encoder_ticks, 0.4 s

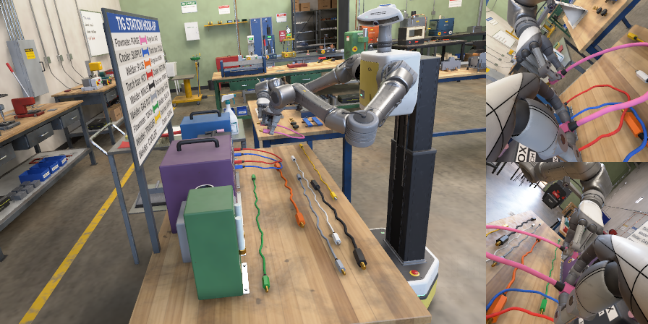R joints 52 41 -41 109 88 -53 -28, 627 0 208, 15 39 -91, 2 92 39, 3, tips 18 38 122, 19 66 122, 7 48 68, -11 47 60. L joints 48 55 -36 117 83 -63 -26, 627 137 208, 26 -10 -96, -11 99 -13, 4, tips 17 -36 122, 21 -64 122, 7 -48 68, -11 -47 60. Torso joints 798. Base. Camera 779 1623 650, -1 -93 -36, -99 5 -9
2644,2515,1586,3291,3052,1441,1733,3,18,38,122,19,66,122,7,48,68,-11,47,60,2599,2668,1637,3382,2990,1327,1752,4,17,-36,122,21,-64,122,7,-48,68,-11,-47,60,798,0,0,2048

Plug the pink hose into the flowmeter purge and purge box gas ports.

2644,2514,1586,3291,3051,1441,1734,0,20,56,114,22,51,116,7,49,68,-11,46,60,2599,2669,1638,3382,2991,1327,1752,0,19,-55,114,22,-48,114,7,-48,69,-11,-46,61,798,2,49,2048
